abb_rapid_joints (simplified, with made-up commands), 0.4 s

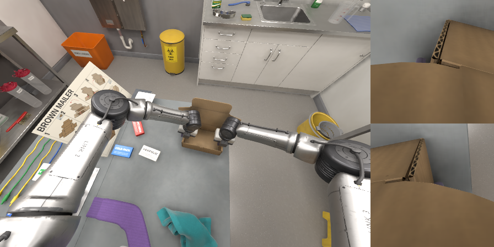R joints 81 27 -113 91 80 -63 70, 519 -124 24, 0 0 -100, -3 -100 0, 9. L joints 82 14 -118 82 82 -71 72, 527 79 20, 1 21 -98, -2 -98 -21, 20. Torso joints 412. Base. Camera 225 14 694, 48 10 -87, 21 -98 0
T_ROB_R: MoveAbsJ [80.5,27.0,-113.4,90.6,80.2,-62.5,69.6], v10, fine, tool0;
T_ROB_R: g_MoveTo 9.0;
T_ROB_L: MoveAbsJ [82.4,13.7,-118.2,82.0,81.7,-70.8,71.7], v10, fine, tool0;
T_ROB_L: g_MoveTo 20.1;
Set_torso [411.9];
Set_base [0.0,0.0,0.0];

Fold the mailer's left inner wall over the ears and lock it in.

T_ROB_R: MoveAbsJ [80.5,27.1,-113.4,90.7,80.1,-62.5,69.7], v10, fine, tool0;
T_ROB_R: g_MoveTo 27.0;
T_ROB_L: MoveAbsJ [83.4,14.6,-117.4,83.6,82.4,-71.7,71.6], v30, fine, tool0;
T_ROB_L: g_MoveTo 35.3;
Set_base [0.0,0.2,0.0];
